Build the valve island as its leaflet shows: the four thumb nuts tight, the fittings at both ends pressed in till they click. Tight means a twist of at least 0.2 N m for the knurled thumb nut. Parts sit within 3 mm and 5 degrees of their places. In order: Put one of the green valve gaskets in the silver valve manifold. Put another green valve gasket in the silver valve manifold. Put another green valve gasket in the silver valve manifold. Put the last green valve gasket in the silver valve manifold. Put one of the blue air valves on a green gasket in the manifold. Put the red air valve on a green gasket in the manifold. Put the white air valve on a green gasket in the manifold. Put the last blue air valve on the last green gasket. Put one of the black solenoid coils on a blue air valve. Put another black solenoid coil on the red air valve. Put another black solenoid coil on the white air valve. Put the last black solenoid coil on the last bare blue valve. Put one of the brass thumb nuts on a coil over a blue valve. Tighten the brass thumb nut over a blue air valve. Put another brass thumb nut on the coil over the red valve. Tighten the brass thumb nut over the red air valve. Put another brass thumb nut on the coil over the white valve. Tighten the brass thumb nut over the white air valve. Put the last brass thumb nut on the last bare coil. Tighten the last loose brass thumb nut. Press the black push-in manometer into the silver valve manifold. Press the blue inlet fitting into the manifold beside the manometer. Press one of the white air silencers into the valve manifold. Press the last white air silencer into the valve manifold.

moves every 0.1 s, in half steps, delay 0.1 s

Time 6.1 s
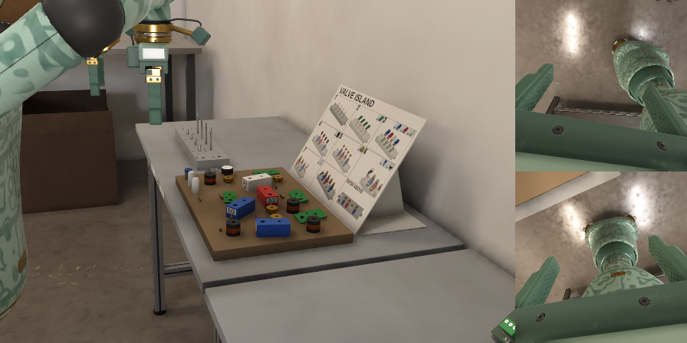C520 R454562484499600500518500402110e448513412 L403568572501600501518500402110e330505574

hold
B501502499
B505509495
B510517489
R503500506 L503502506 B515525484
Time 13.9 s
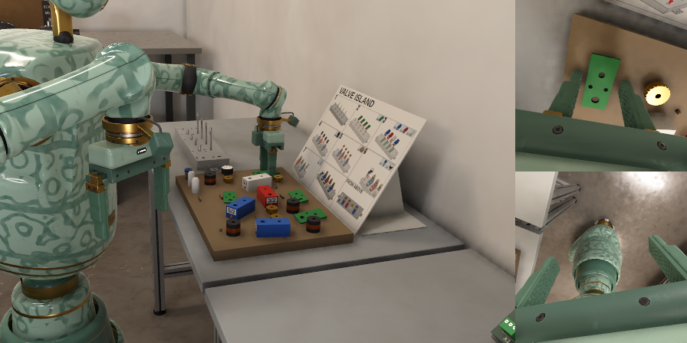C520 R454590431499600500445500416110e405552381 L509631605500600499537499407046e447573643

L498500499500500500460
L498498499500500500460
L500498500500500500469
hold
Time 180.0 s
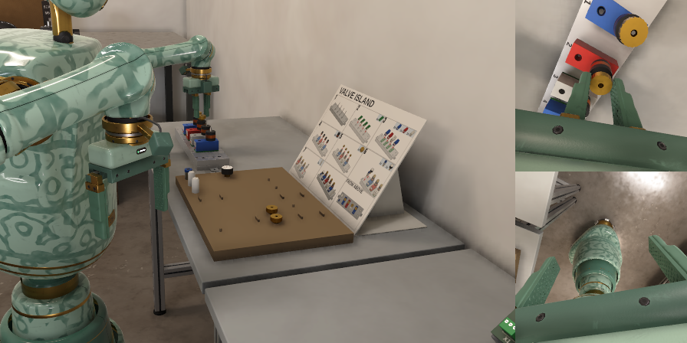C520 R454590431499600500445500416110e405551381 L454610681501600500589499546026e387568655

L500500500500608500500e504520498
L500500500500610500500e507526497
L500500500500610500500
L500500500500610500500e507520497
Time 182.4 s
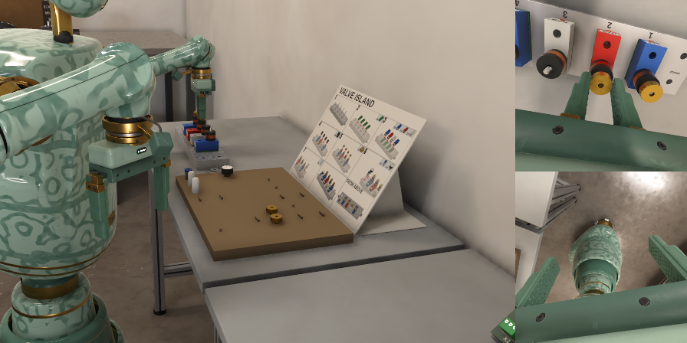C520 R454590431499600500445500416110e405551381 L454611680501600500479501598026e390577654

L498500499500580500500
L498500499500548500510
L498500499500522500500
hold
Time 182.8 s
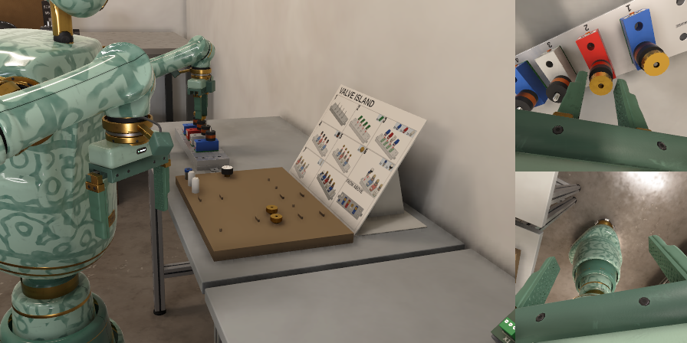C520 R454590431499600500445500416110e405551381 L454611680501600499531500595036e390579653

L500498500
L500498500500492500500
L500502500500454500500e497496501
L501504498500414500500
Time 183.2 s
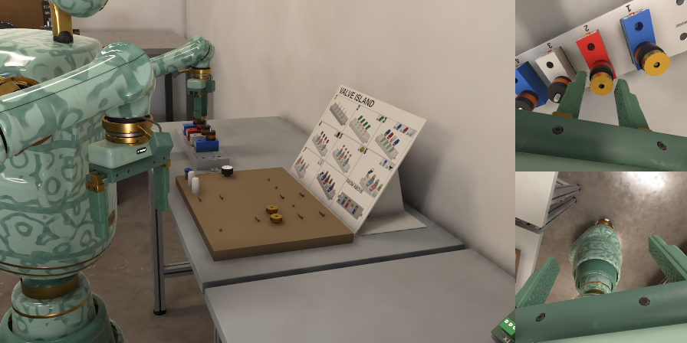C520 R454590431499600500445500416110e405551381 L454611680501600499517500599036e390579653

L501504498500396500500e495482504
L501500498500392500500
L500500500500392500500e491476503
L500500500500392500500
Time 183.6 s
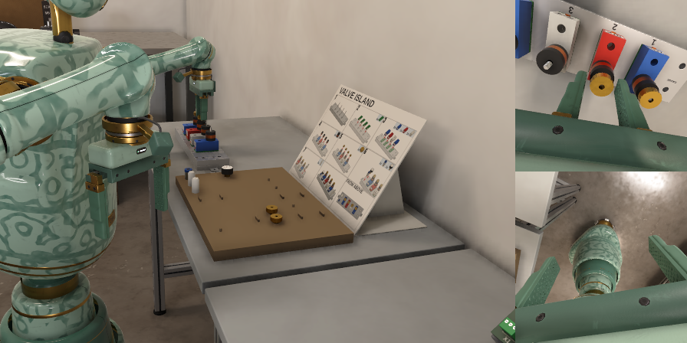C520 R454590431499600500445500416110e405551381 L454612680501600499449501586036e389575654

L500498500500392500500e498482503
L500498500500392500500
L500500500500392500500
L498500499500392500500e494482501
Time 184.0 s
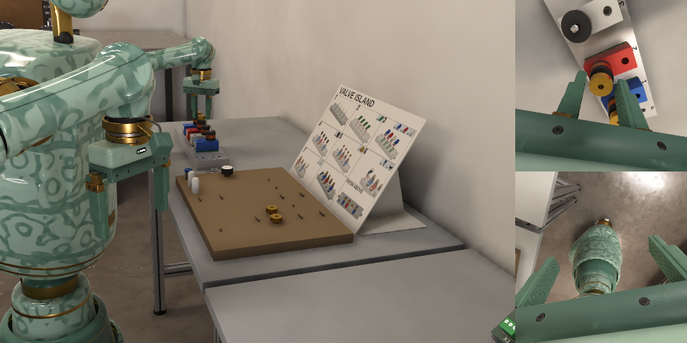C520 R454590431499600500445500416110e405551381 L454612680501600500401501510036e387568655

L498500499500392500500
L500500500500392500500e497486501
L500500500500392500500
L500498500500392500500
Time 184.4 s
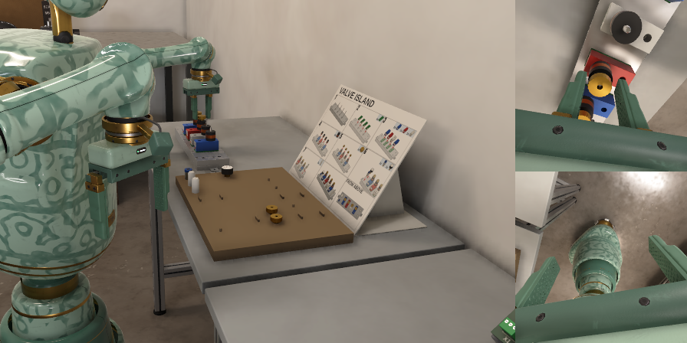C520 R454590431499600500445500416110e405551381 L454612680501600500425500434036e387565655

L499498502500392500500e497482501
L499498502500394500500
L500500500500394500500e502486501
L498500499500392500500
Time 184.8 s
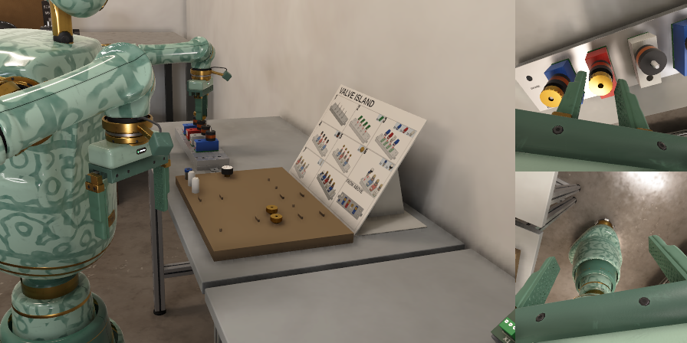C520 R454590431499600500445500416110e405551381 L454612680501600500498500400036e386561655

L498498499500392500500e496484499
L498498499500392500500
L500500500500392500500e500484500
L500500500498392499500
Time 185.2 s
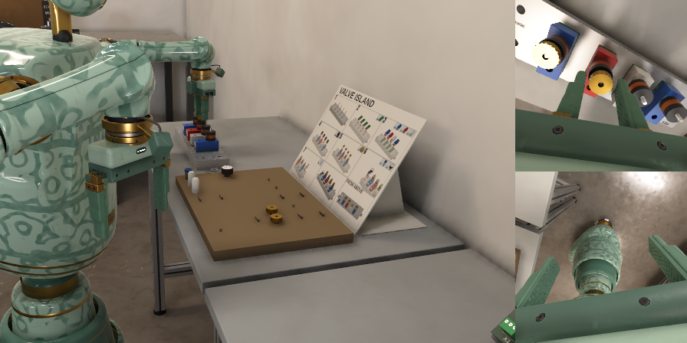C520 R454590431499600500445500416110e405551381 L454611680500600500572500431036e386557655

L500498500498392499500e498486499
L499498502500396500500
L500500500500422500500
L498500499500452500464
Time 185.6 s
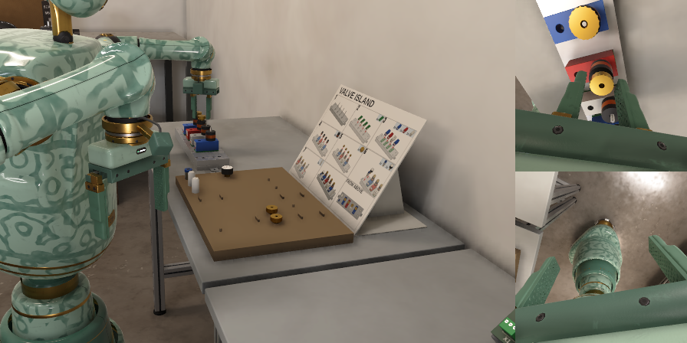C520 R454590431499600500445500416110e405551381 L454611681501600500600499492036e386554655

L498498499500478500500
hold
hold
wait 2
L499498502500548500500e502512501
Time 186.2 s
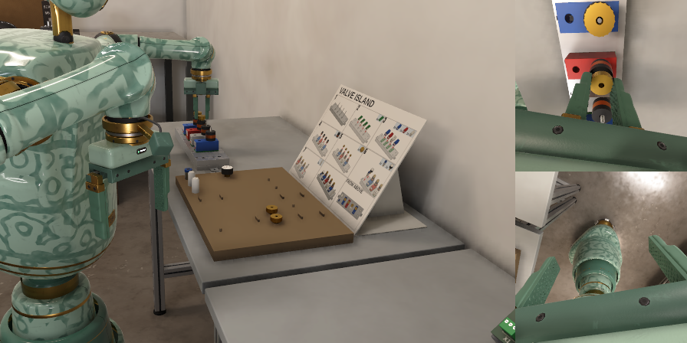C520 R454590431499600500445500416110e405551381 L454611680501600500600499507024e386553655

L499496502500596500500
L499496502501612498500e497522501
L499496502501614498500
L501496503500616500500e500520500
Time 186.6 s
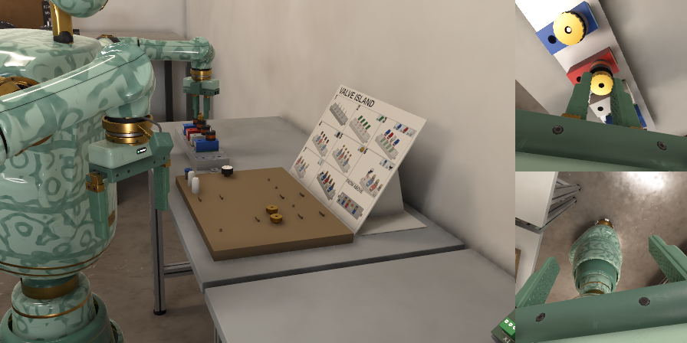C520 R454590431499600500445500416110e405551381 L454611680501600500582499443024e386557655

L501496503500616500500
L502496501501614498500e498522499
L502496501501614498500
L502496501501616498500
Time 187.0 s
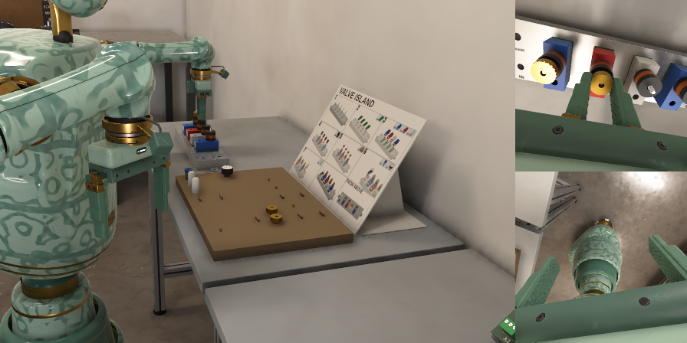C520 R454590431499600500445500416110e405551381 L454612681501600500509500400024e386561655

L500496500501614498500e500520500
L501496498500614500500
L501496498500614500500e502518501
L501496498501614498500
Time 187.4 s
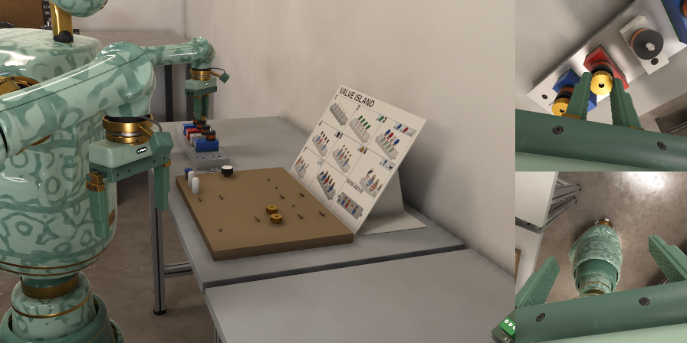C520 R454590431499600500445500416110e405551381 L454612681500600500429500429024e387565655

L501496498500614500500e502522497
L499496497500614500500
L499496497500614500500e502524497
L499496497500614500500
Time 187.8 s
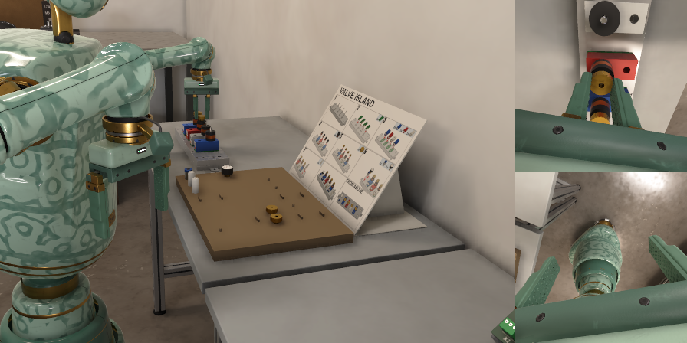C520 R454590431499600500445500416110e405551381 L454612681501600500400501508024e388569655

L499496497500614500500e507524497
L498496496500614500500
L497496498500612500500e507522497
L497496498500612500500
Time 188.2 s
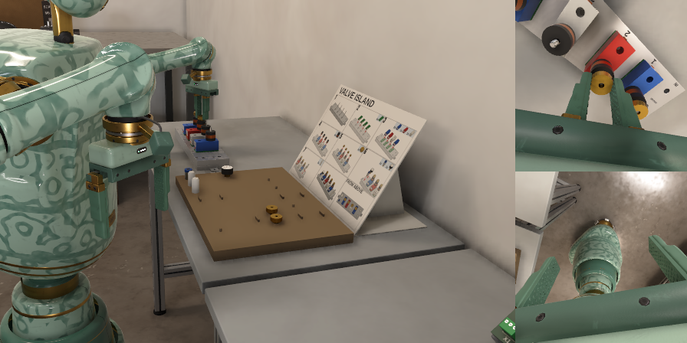C520 R454590431499600500445500416110e405551381 L454612681501600500442501582024e389574654

L497496498500608500500e509522497
L497496498500582500500
L496496499500550500512
L496496499500522500500
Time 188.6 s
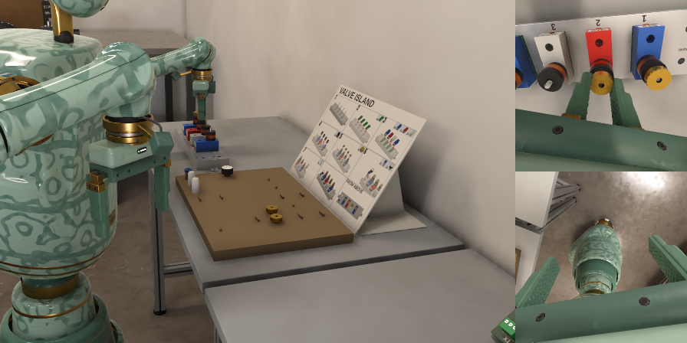C520 R454590431499600500445500416110e405551381 L454612680501600499504500600024e390578653

L498498499500498500500
L500500500500452500500e499494502
L500500500500406500500
L500498500500386500500e491476503
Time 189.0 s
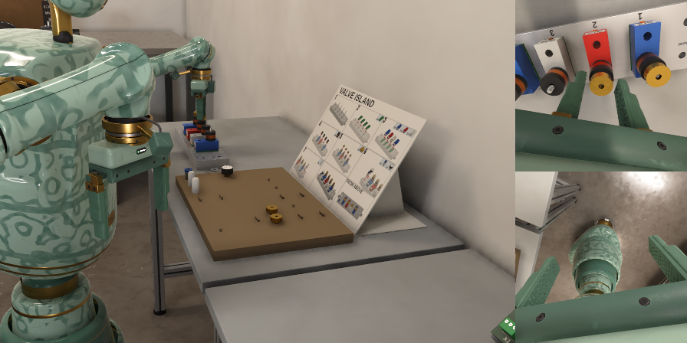C520 R454590431499600500445500416110e405551381 L454612680501600500488501599036e389576654

L500498500500384500500
L500500500500384500500e493480503
L500500500500382500500
L500498500500382500500e492478502
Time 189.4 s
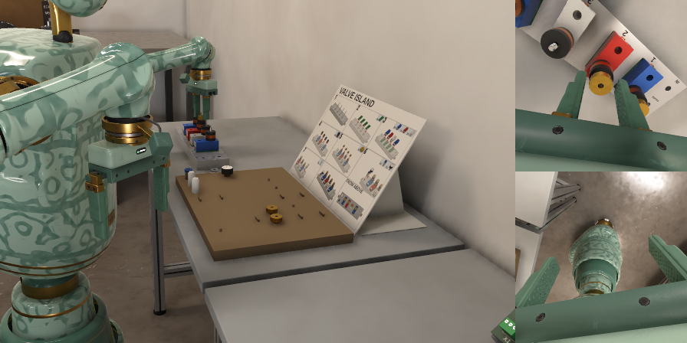C520 R454590431499600500445500416110e405551381 L454612680501600500415501553036e388571655

L498498499500384500500
L498500499500384500500e494482501
L500500500500384500500
L499498502500384500500e497482501
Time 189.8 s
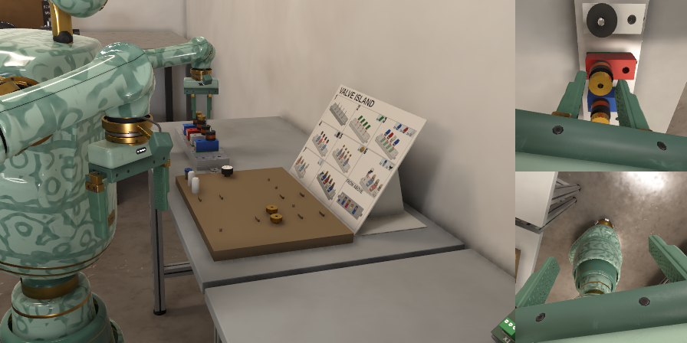C520 R454590431499600500445500416110e405551381 L454611680501600500405501468036e387566655

L499498502500384500500
L500500500501384498500e497482501
L500500500500384500500
L500498500498382499500e496482499
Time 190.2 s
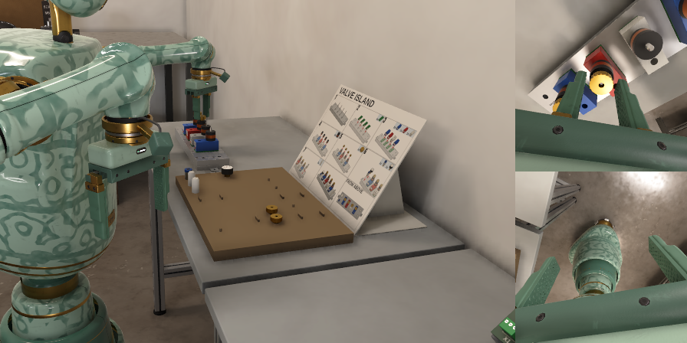C520 R454590431499600500445500416110e405551381 L454611681501600501466501406036e386561655

L498498499500384500500
L498500499500384500500e500484500
L500500500500384500500
L500498500498384499500e500484500
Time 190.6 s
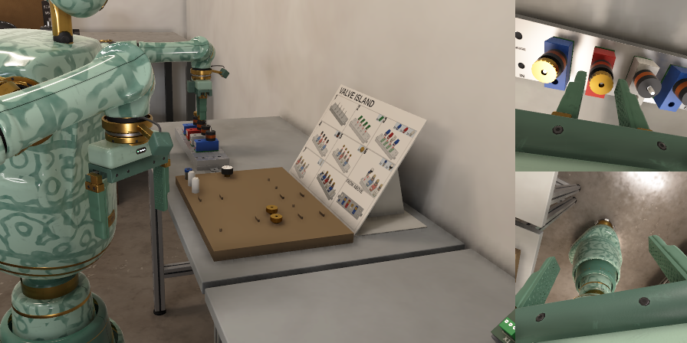C520 R454590431499600500445500416110e405551381 L454611681500600500542500409036e386558655

L500498500499384497500
L498500499501384498500e500484500
L498500499500384500500
L500498500500384500500e503482499
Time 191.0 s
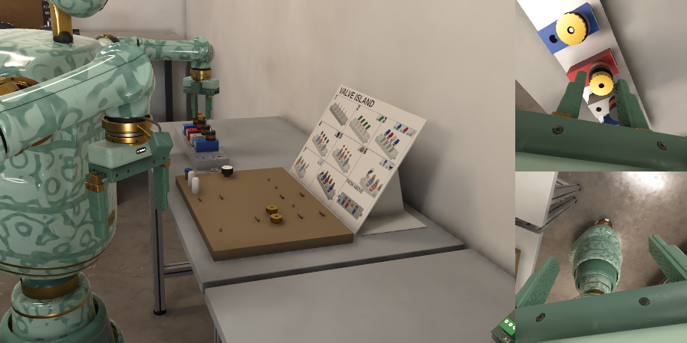C520 R454590431499600500445500416110e405551381 L454611681501600501599499487036e386553655

L500498500500390500500
L500500500498416499500
L497500501500450500464e500496500
L500498500500478500500
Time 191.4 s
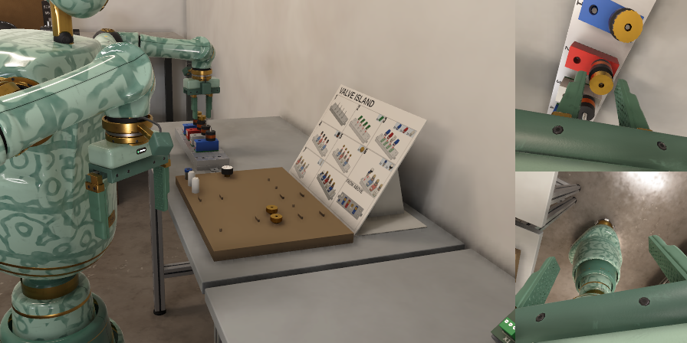C520 R454590431499600500445500416110e405551381 L454611681501600500586500552036e387550655

hold
hold
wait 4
L499498497
hold
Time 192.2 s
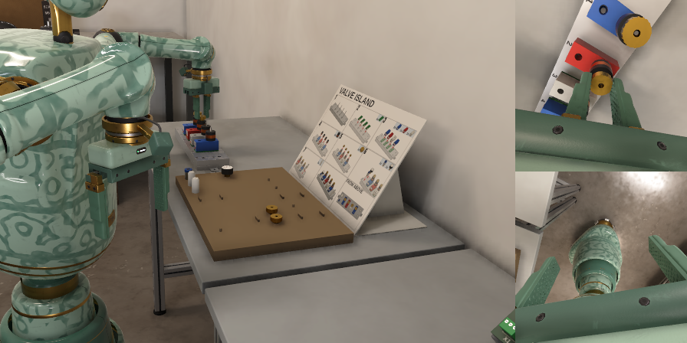C520 R454590431499600500445500416110e405551381 L454611681500600500580500560024e387551655

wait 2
L499498497500548500500
L499498497500598500500e497516501
L499498497500616500500
L499498497500618500500e497520501
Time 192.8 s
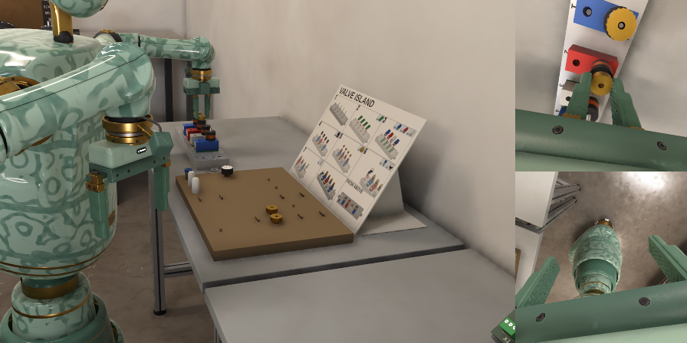C520 R454590431499600500445500416110e405551381 L454611681500600500599500517024e386553655

L499498497500618500500
L499498497500618500500e502520501
L499498497500618500500
L499498497500618500500e502520501
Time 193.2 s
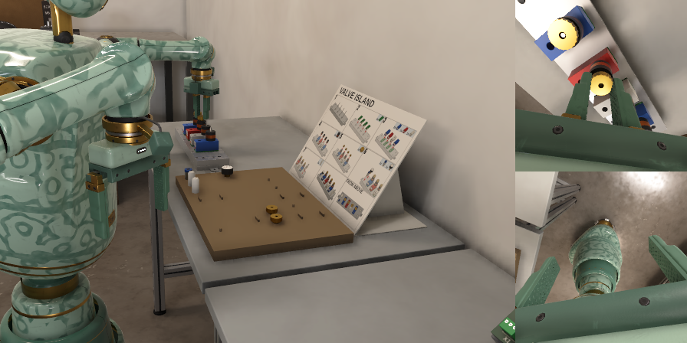C520 R454590431499600500445500416110e405551381 L454611681501600500575500434024e386557655

L499498497500618500500
L499498497500618500500e500518500
L499498497500618500500
L499498497500618500500e504522501
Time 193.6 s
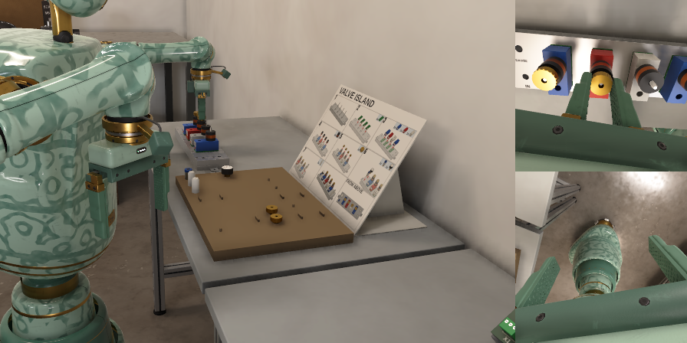C520 R454590431499600500445500416110e405551381 L454611681501600500496500400024e386561655

L499498497500618500500
L499498497500618500500e503520499
L499498497500618500500
Re500500500 L499498497500618500500e504522498
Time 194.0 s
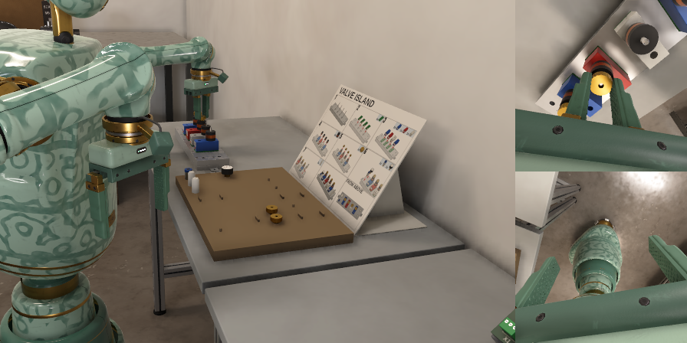C520 R454590431499600500445500416110e405552381 L454612681501600500420501441024e387565655

L499498497500618500500
L499498497500618500500e502522497
L499498497500620500500
L499498497500620500500e507524497
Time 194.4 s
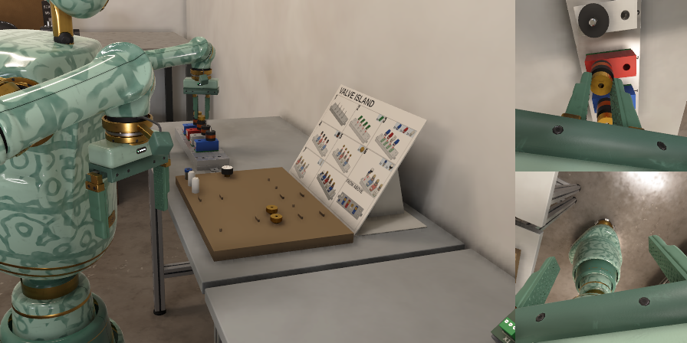C520 R454590431499600500445500416110e405551381 L454612680501600499403501525024e388570655

L499498497500618500500
L499498497500618500500e509528497
L499498497500618500500
L499498497500612500500
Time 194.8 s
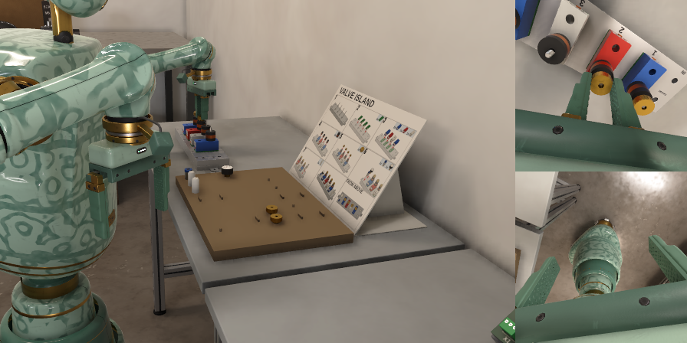C520 R454590431499600500445500416110e405551381 L454612680500600499459501591024e389575654

L499498497500584500500e505518496
L499498497500552500512
L499498497500524500500
L499498497500508500500
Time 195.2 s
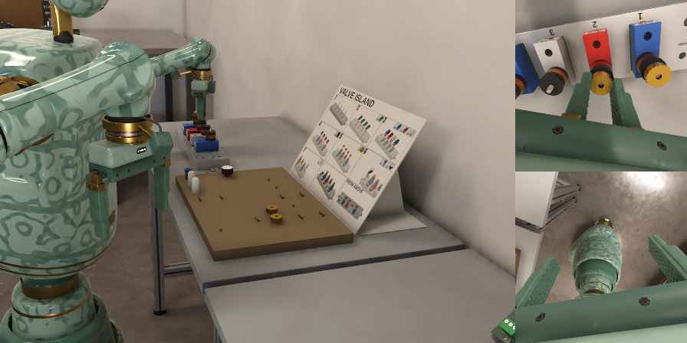C520 R454590431499600500445500416110e405551381 L454612680500600499512501599035e390578653

hold
L499500502500492500500
L499500502501450498500e493494500
L500498500501406498500
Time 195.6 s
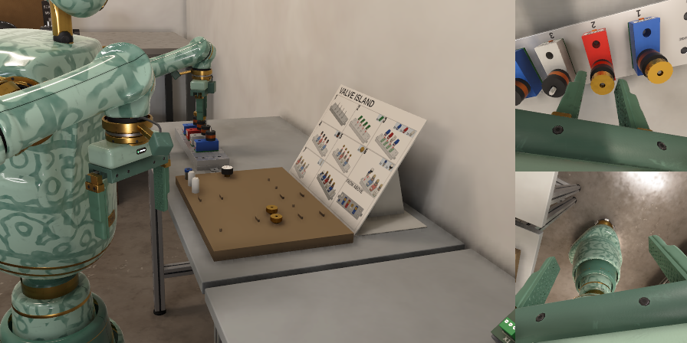C520 R454590431499600500445500416110e405551381 L454612680500600500506500600036e390577654

L498498499500388500500e491478503
L498500499498384499500
L500500500498382499500e493478503
L500498500500384500500
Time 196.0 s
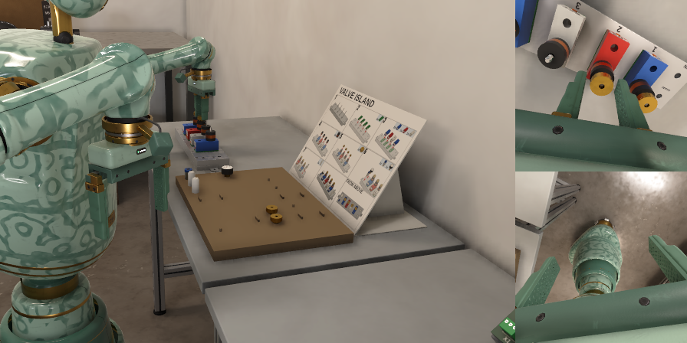C520 R454590431499600500445500416110e405551381 L454612680501600500437501578036e388573654

L500498500500384500500e496482502
L500500500500384500500
L500500500500384500500
L500498500500384500500e496480502
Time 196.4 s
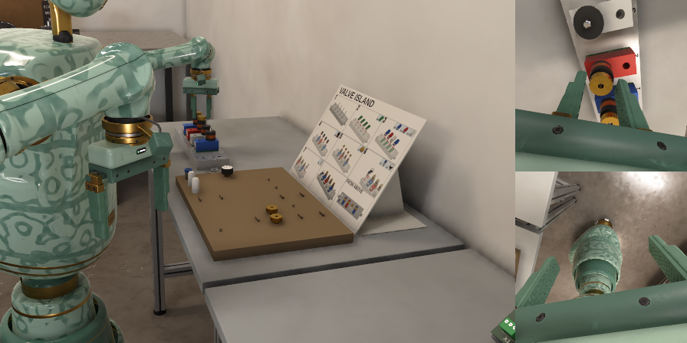C520 R454590431499600500445500416110e405551381 L454612680501600500400501500036e387568655

L500498500500384500500
L500500500500384500500e497484501
L497500501500384500500
L497498501500384500500e497480501
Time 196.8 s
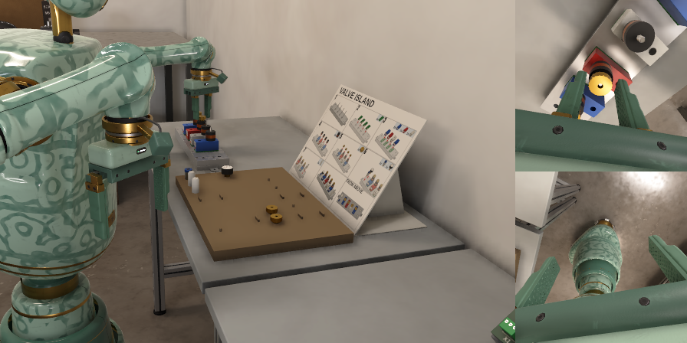C520 R454590431499600500445500416110e405551381 L454611680501600500447501415036e386562655

L500498500498384499500
L501500498498382499500e502484501
L500500500500384500500
L500498500500384500500e500484500
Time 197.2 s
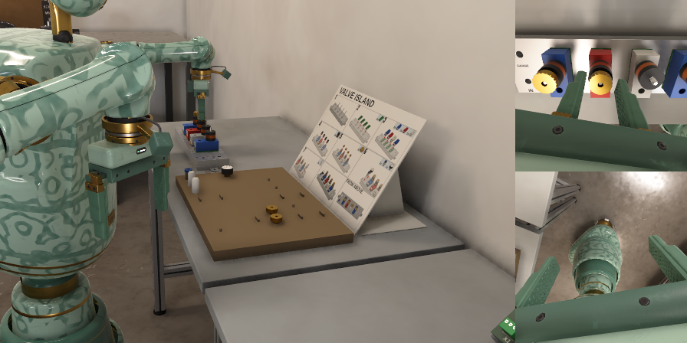C520 R454590431499600500445500416110e405551381 L454611680501600500533500406036e386558655

L498498499500384500500
L498500499500384500500e498484499
L500500500500384500500
L500498500500384500500e498486499
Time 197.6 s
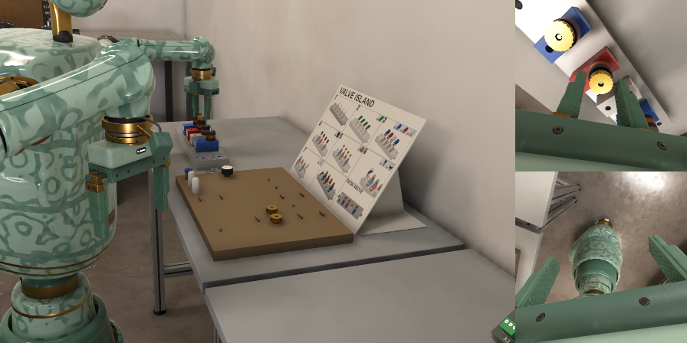C520 R454590431499600500445500416110e405551381 L454611680500600500594500466036e386554655

L500498500501384498500
L500500500501388498500
L498500499498418499500
L500498500498450499464e498496499
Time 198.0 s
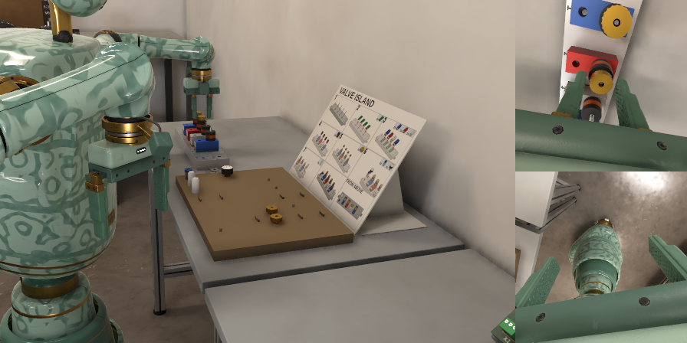C520 R454590431499600500445500416110e405551381 L454611680500600500588499548036e387550655

L499498502500478500500
L497500501500494500500
hold
hold
